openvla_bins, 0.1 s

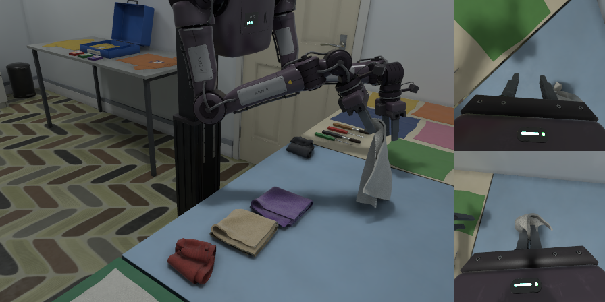R 400 -63 1023, 52 83 20, -39 44 -81, 4. L 555 -55 1256, 15 94 32, 12 31 -94, 44. Base. Camera 1425, 2 -90 -45

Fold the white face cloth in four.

125 120 124 127 132 125 13 128 128 128 128 128 128 102 128 128 128
